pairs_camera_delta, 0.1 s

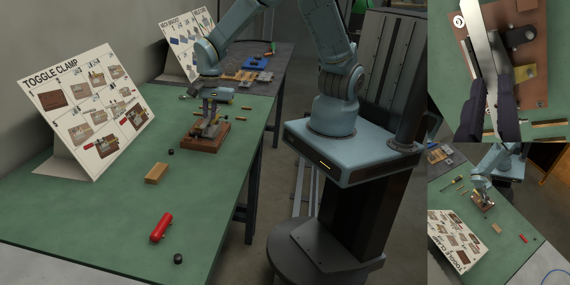R -20 -88 1017, -5 94 35, -96 -14 24, 13. Base. Camera 1363, 1 -87 -49

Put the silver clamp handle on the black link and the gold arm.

position x=-23 y=+20 z=-30 rotation rx=-0.1 ry=-0.1 rz=+0.1 grip=-13 | base forward=+0 left=+0 turn_left=+0.0
